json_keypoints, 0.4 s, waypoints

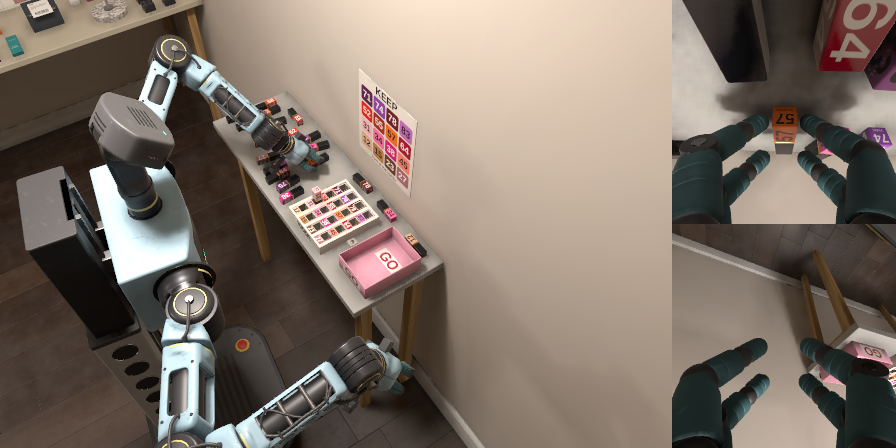R 373 -432 186, 41 22 -88, -48 88 0, 27, tips 19 -22 131, 19 21 131, -19 21 131, -19 -21 131. L 517 308 27, 58 13 -81, -21 98 0, 25, tips 19 21 131, 19 -21 131, -19 -21 131, -19 21 131. Base. Camera 123 -836 1228, 23 58 -78, 91 -42 -4
{"right": {"points": [324.1, -458.8, 292.4, 384.6, -452.6, 186.3, 362.3, -411.5, 186.3], "thumb": [18.6, -21.5, 131.1], "index": [18.6, 21.5, 131.4], "middle": [-18.6, 21.5, 131.4], "ring": [-18.6, -21.5, 131.4]}, "left": {"points": [447.5, 292.5, 124.1, 511.9, 329.8, 27.2, 521.3, 285.3, 27.1], "thumb": [18.6, 21.0, 131.0], "index": [18.6, -20.7, 131.3], "middle": [-18.6, -20.6, 130.7], "ring": [-18.6, 20.6, 130.7]}, "base": [0.0, 0.0, 0.000]}

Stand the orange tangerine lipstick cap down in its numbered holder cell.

{"right": {"points": [324.0, -459.2, 292.2, 384.5, -453.0, 186.1, 362.2, -411.7, 186.2], "thumb": [18.6, -21.5, 130.7], "index": [18.6, 21.4, 131.5], "middle": [-18.6, 21.4, 131.5], "ring": [-18.6, -21.4, 131.5]}, "left": {"points": [449.0, 293.5, 124.2, 513.6, 325.6, 26.7, 520.9, 290.6, 26.6], "thumb": [18.6, 16.0, 131.0], "index": [18.6, -15.7, 131.3], "middle": [-18.6, -16.6, 130.7], "ring": [-18.6, 16.6, 130.7]}, "base": [-0.3, 0.3, 0.000]}
